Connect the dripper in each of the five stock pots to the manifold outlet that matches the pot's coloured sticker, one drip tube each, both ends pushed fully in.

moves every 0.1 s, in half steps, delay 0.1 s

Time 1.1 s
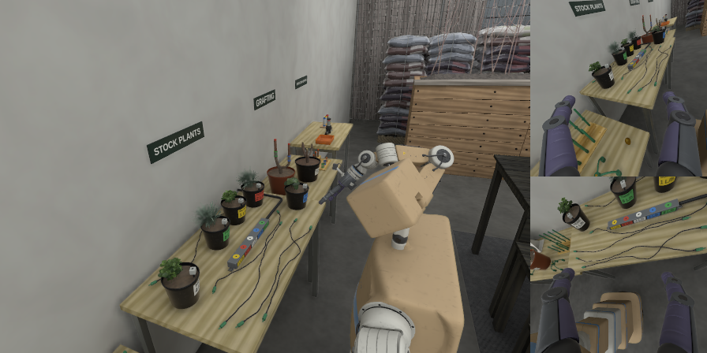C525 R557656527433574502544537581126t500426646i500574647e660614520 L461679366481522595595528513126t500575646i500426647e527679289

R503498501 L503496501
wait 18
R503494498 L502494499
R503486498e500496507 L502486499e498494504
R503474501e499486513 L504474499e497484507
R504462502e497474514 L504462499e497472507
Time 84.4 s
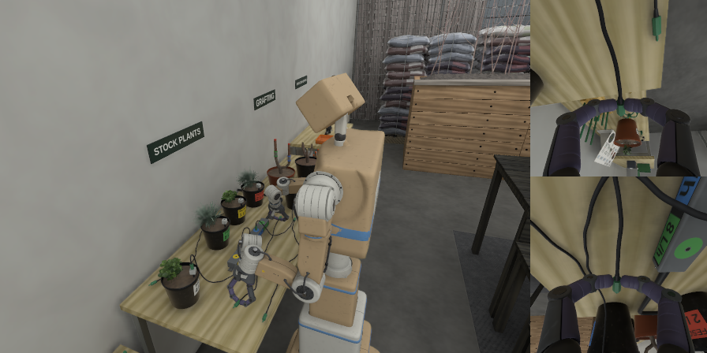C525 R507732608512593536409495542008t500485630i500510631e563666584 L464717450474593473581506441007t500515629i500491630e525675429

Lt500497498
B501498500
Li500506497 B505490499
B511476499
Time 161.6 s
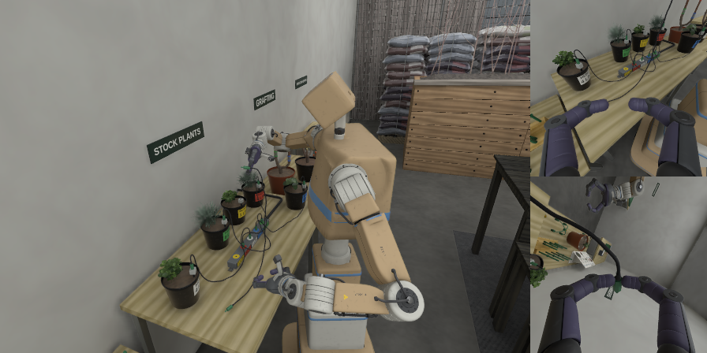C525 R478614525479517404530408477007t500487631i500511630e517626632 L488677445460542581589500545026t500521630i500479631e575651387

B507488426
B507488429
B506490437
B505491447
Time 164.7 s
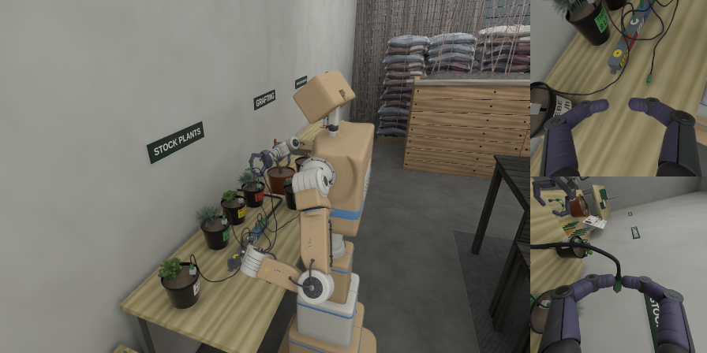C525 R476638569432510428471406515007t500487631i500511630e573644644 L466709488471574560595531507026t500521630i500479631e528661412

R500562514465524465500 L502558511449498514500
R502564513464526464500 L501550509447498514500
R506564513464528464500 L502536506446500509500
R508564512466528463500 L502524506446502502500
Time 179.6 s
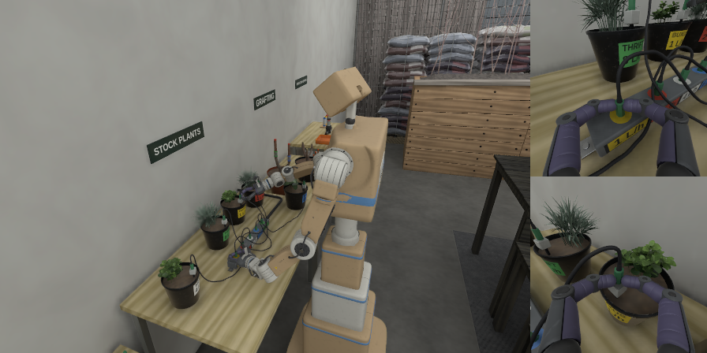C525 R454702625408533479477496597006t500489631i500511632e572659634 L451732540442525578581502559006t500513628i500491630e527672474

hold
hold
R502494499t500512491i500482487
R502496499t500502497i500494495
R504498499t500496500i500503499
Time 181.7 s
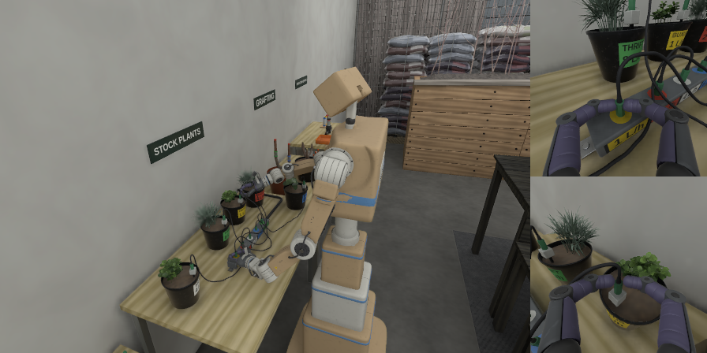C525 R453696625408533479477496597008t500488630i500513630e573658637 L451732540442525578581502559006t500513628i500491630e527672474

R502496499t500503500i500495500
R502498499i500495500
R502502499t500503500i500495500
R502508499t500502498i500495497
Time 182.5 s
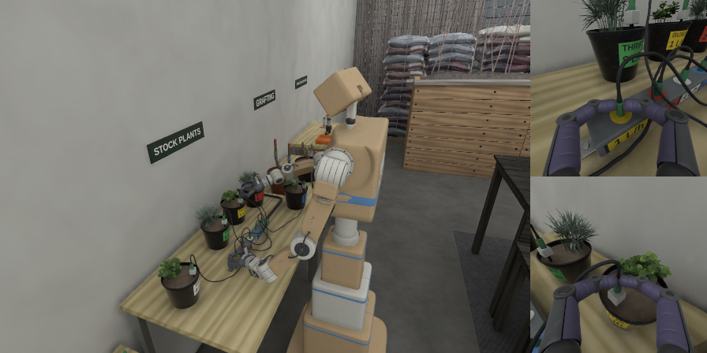C525 R453697625408532479477496597000t500491629i500508631e572658636 L451732540442525578581502559006t500513629i500491630e527672474

R504518499
R504520499 Lt500488493i500520486
R504520499 Lt500492496i500515491
Lt500495497i500510494
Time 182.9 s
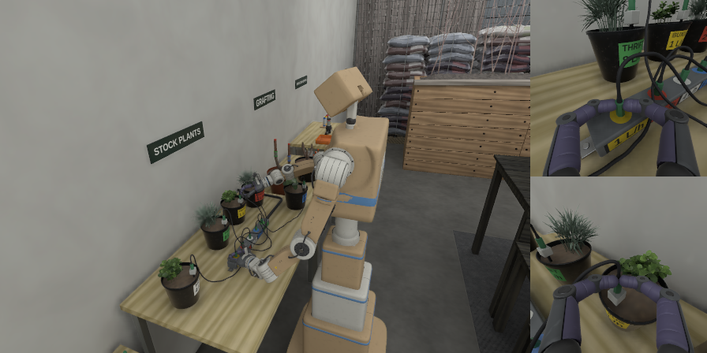C525 R453698625407531479477496597000t500491629i500508631e572658636 L451731539442525578581502559006t500513629i500491630e527672474

hold
Lt500494497
hold
R506520498
hold
R503508498 L500496500
R502498499
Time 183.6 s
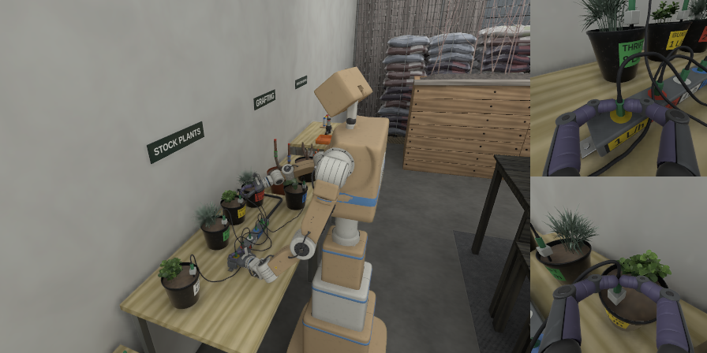C525 R453698625407532479477496597000t500491629i500508631e572658636 L451731539443525578581502559007t500514629i500490630e527672474

R501494497 L500494500
L502494499t500492496i500513493
Lt500490495i500515491
R500492500 Lt500489494i500517489
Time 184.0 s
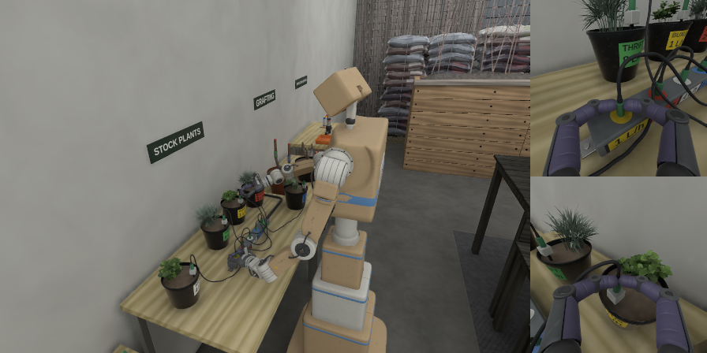C525 R453698625408533479477496597000t500491629i500508632e572658636 L451731539443525578581502559007t500514629i500491630e528672474

Lt500488493i500519487
Lt500486492i500520486
Li500521485
hold
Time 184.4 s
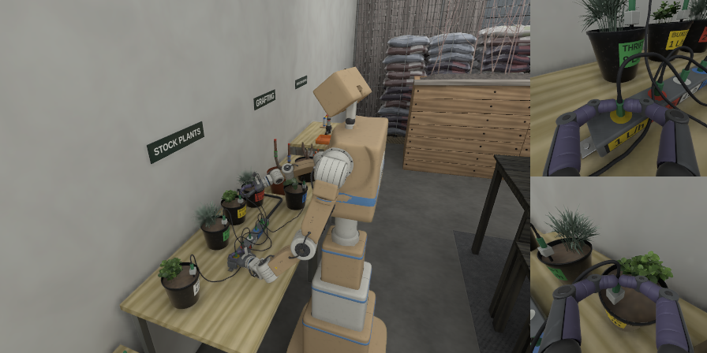C525 R453697625408533479477496597000t500491629i500507632e572658636 L451731539443525578581502559006t500513629i500491630e528672474

hold
hold
hold
hold
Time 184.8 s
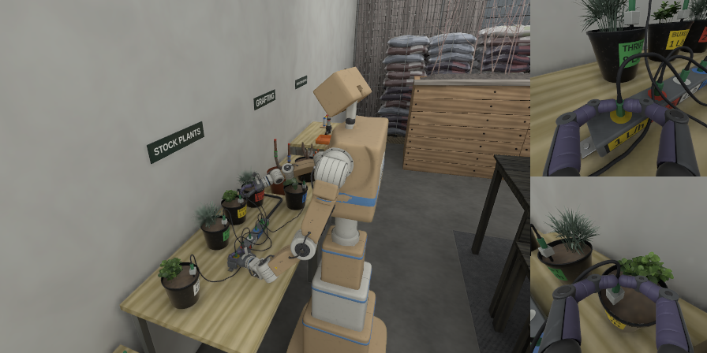C525 R453697624408533479477496597000t500491629i500507632e572658636 L451731539443525578581502559006t500513629i500491630e527672474

hold
hold
hold
hold
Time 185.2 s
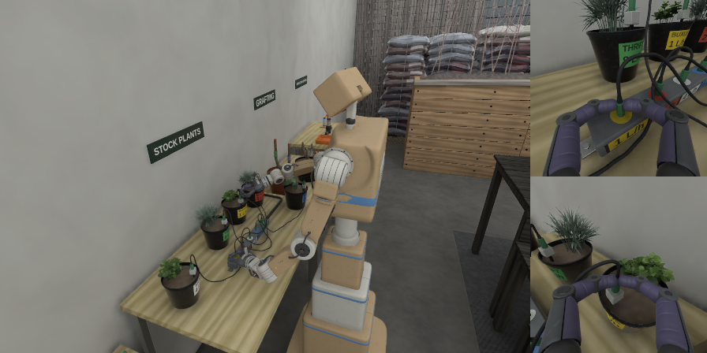C525 R453697625408533479477496597000t500491629i500507631e572658636 L451731539443525578581502559006t500513629i500491630e527672474

Ri500495496
hold
hold
hold
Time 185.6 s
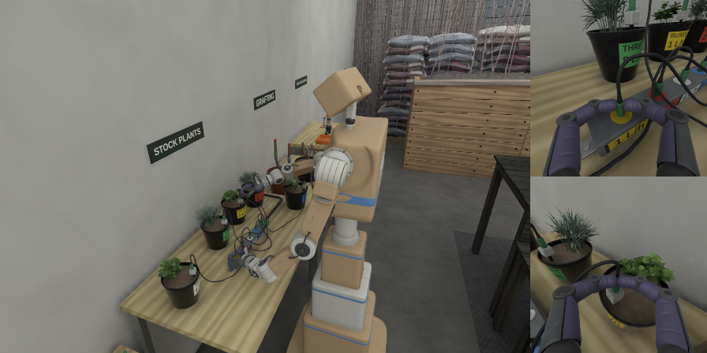C525 R453697624408533479477496597000t500491629i500505629e572658636 L451731539442525578581502559006t500513629i500491630e528672474

Rt500502499i500499499 L502498499t500492496i500513493
R502498503t500494502i500508501 L503498498t500499500i500502500
R516494506t500485502i500519502 L511494488t500502500i500499500
R534486511t500482501i500522501 L521490474t500504499i500497499
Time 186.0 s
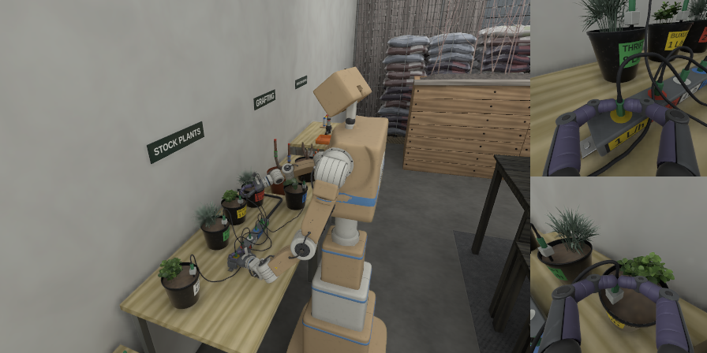C525 R454697625408533479477496597010t500485630i500512630e574659637 L451731539442525578581502559009t500515630i500489631e529672473

R557476513t500486500 L537484454t500508501i500490499
R574470514 L550478441t500514500i500482500
R574458514 L549466439t500510501
R561448513e557492539 L541454449i500491500
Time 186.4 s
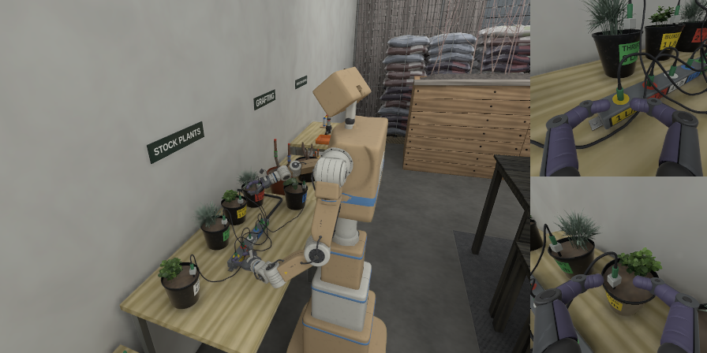C525 R468691628408533480477496597040t500471630i500528630e588661643 L459727527442525578581502559035t500527630i500475630e543674465

R545436511e544484541 L531442460
R539428508e536480536 L526432466
R538424506e529478533 L523426470
R536426507 L525428472
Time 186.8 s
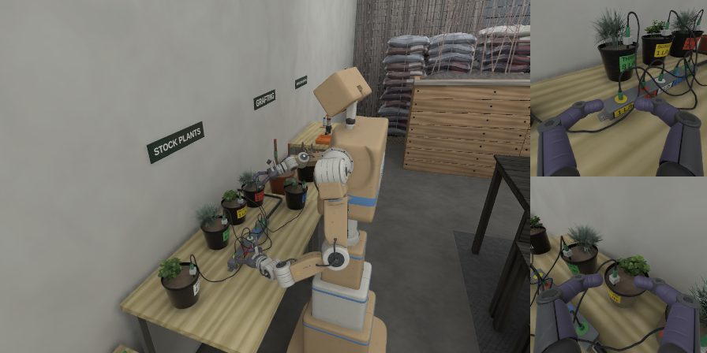C525 R476677630408533480477496597040t500471630i500528630e597657651 L465713520443525578581502559040t500529630i500472630e555673459

R529440505 L521440477
R521454503 L514456481
R511474502 L507476488
R504490499
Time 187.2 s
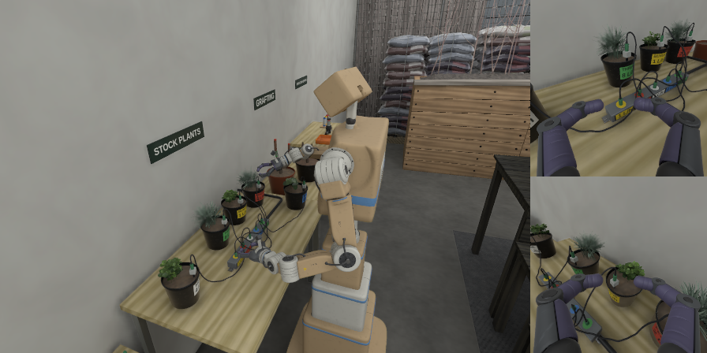C525 R481668631408533480477496597040t500471630i500528630e600654655 L468705516442525578581502559040t500528630i500472630e560672457

hold
hold
hold
hold
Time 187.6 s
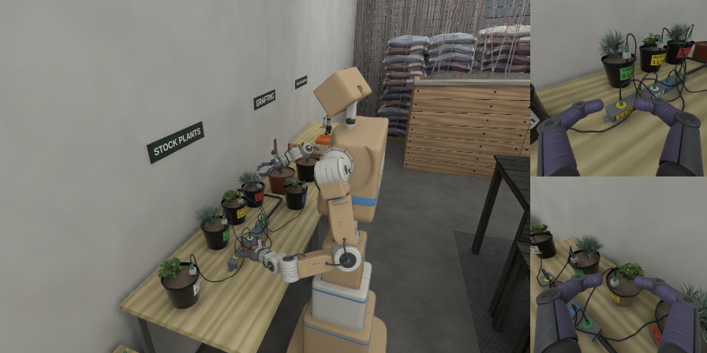C525 R481668631408533479477497597040t500471630i500528630e600654656 L468704516442525578581502559040t500528630i500472630e561672456

hold
hold
hold
hold
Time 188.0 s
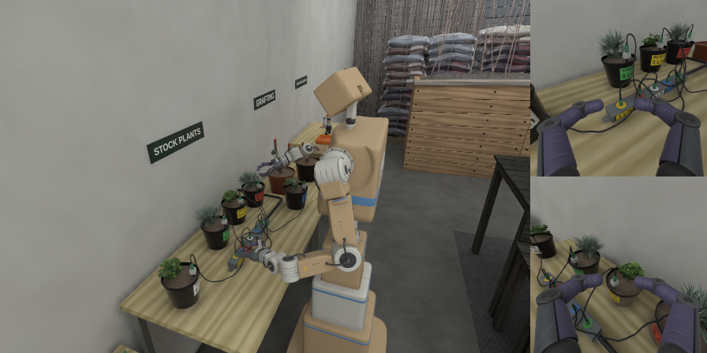C525 R481668631408533479477497597040t500471630i500528630e600654655 L468704516442525578581502559040t500528630i500472630e561672456

hold
hold
hold
hold
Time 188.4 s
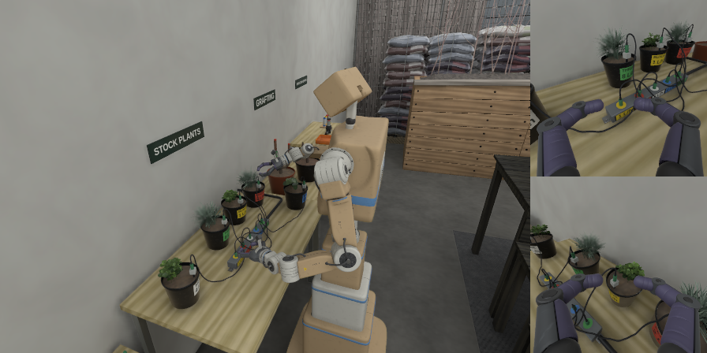C525 R481668631408533479477497597040t500471630i500528630e600654655 L468704516442525578581502559040t500528630i500472630e561672456

done
